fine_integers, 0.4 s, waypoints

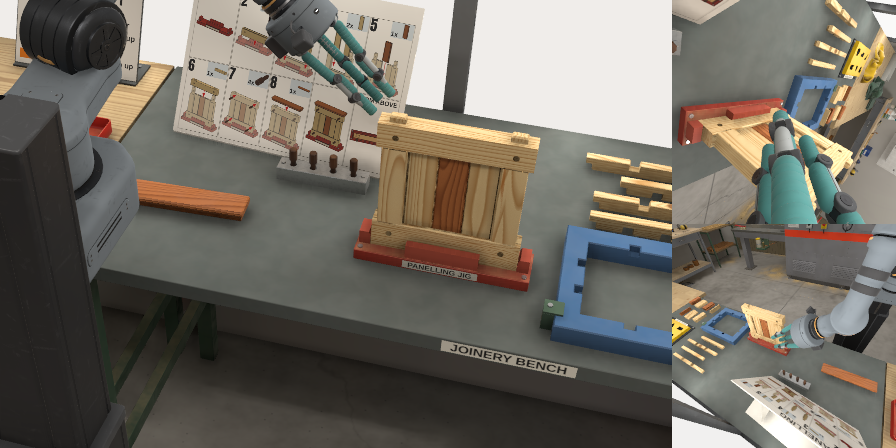R 529 -317 1021, 0 -73 -68, 87 -34 37, 30. Base. Camera -828 -593 1914, 74 18 -64, 26 -97 3
52908,-31746,102086,20625,11919,-5154,2971,0,0,0

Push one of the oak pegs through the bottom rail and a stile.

57088,-26465,88833,20850,12143,-4887,2972,0,16,0
